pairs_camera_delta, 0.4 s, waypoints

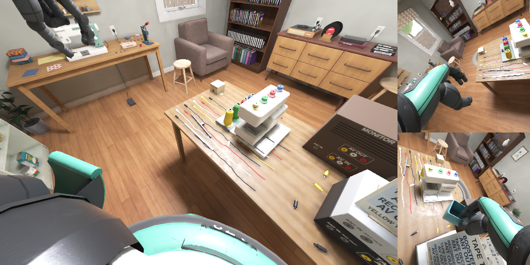R 499 -3 237, 2 63 78, 8 -78 63, 0, tips 15 40 124, 24 52 125, 5 53 125, -10 43 56, -22 42 51. L -270 -196 294, 6 53 84, -34 81 -48, 40, tips 15 -19 125, 24 -74 126, 6 -74 125, -10 -40 66, -21 -40 59. Base. Head 20 48. Camera 645, -2 -64 -77

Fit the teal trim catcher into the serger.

R: position x=-48 y=-73 z=+61 rotation rx=-0.1 ry=-10.4 rz=-13.1 thumb thumb_x=+4 thumb_y=+22 thumb_z=-10 index index_x=-3 index_y=-11 index_z=-4 middle middle_x=+0 middle_y=-9 middle_z=-5 ring ring_x=+0 ring_y=-1 ring_z=+0 little little_x=+1 little_y=+0 little_z=+1 | L: position x=+0 y=+0 z=+0 grip=+1 thumb thumb_x=+0 thumb_y=+0 thumb_z=+0 index index_x=+0 index_y=-1 index_z=+0 middle middle_x=+0 middle_y=+0 middle_z=+0 ring ring_x=+0 ring_y=+0 ring_z=+0 little little_x=+0 little_y=+0 little_z=+0 | base forward=+0 left=+0 turn_left=+0.0
